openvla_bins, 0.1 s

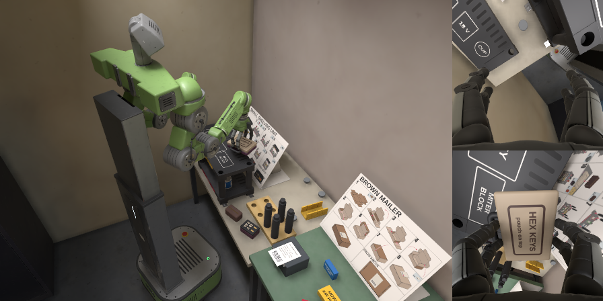R 86 -49 1673, 3 79 61, 63 -49 60, 88, tips 19 -53 147, 18 51 147, -18 51 147, -18 -53 147. L -205 -201 1912, 3 79 62, -21 61 -77, 126, tips 19 72 147, 18 -72 147, -18 -72 147, -18 72 147. Base. Camera 2022, -3 -78 -62

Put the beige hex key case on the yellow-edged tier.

111 123 135 128 140 136 148 128 128 128 128 128 128 128 128 128 128 128 128 128 128 128 128 128 128 255 128 128 128 128 128 128 128 128 128 128 128 128 128 128 128
